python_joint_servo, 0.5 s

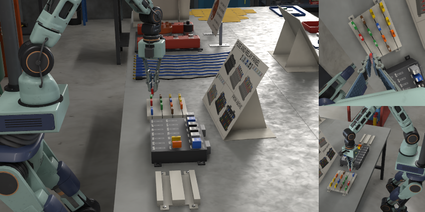R joints -17 29 21 108 -14 46 -29, 414 262 926, 0 -1 -100, 97 -25 0, 8. Torso joints 352. Base. Camera 387 -1618 1558, 2 93 -36, 100 -4 -3
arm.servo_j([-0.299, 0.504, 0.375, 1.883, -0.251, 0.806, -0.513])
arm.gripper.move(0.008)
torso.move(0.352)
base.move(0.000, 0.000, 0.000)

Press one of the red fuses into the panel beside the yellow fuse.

arm.servo_j([-0.165, 0.434, 0.271, 1.963, -0.170, 0.778, -0.403])
arm.gripper.move(0.000)
